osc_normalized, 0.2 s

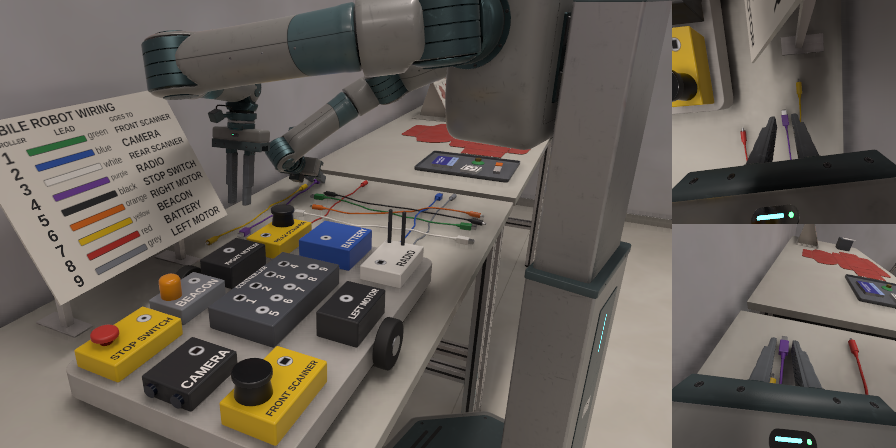R 726 -229 17, 23 -82 -52, -96 -28 0, 28. L 605 192 97, -5 17 -98, 96 27 0, 28. Base. Camera -331 994 542, 58 -72 -39, -78 -63 0

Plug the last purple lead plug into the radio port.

[0.004, -0.001, -0.002, -0.002, 0.003, -0.002, 1.00, 0.000, 0.000, 0.000, 0.000, 0.000, 0.000, 0.56, 0.000, 0.000, 0.000]
